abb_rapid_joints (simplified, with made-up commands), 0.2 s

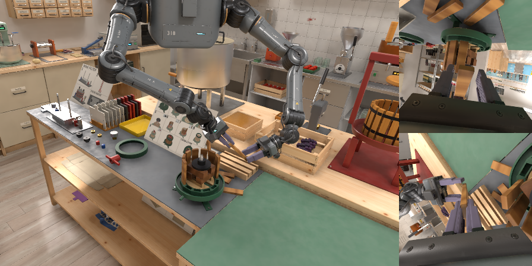R joints 58 18 -98 86 -29 -4 -38, 409 132 248, -1 71 -70, 0 -70 -71, 11. L joints 46 50 -100 67 -16 52 26, 411 223 176, 0 -90 -43, 100 0 0, 46. Torso joints 747. Base. Camera 1358 -256 817, -86 23 -46, 23 97 5
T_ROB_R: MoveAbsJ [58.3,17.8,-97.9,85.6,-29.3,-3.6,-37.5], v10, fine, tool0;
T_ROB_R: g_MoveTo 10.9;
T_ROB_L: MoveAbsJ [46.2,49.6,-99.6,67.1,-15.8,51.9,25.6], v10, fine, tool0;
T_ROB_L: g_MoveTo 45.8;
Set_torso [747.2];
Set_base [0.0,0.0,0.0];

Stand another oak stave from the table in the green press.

T_ROB_R: MoveAbsJ [58.9,17.9,-98.7,85.3,-30.1,-4.1,-35.9], v60, fine, tool0;
T_ROB_R: g_MoveTo 5.6;
T_ROB_L: MoveAbsJ [47.2,51.4,-100.2,67.7,-16.6,52.9,24.8], v100, fine, tool0;
Set_base [0.0,-0.2,0.0];
